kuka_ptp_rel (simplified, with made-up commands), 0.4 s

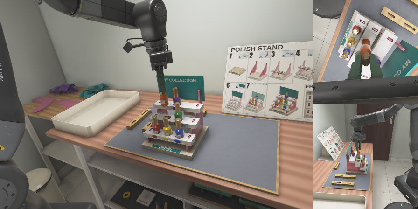R joints 33 28 78 0 74 48, 435 -322 224, -1 0 -100, 99 15 -1, 15. Torso joints 416. Base. Camera -164 -405 436, 90 17 -41, 11 -98 -16

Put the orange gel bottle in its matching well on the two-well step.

PTP_REL {A1 0.06, A2 2.21, A3 3.05, A4 -0.01, A5 -5.26, A6 -0.04}
GRIP(0.0)
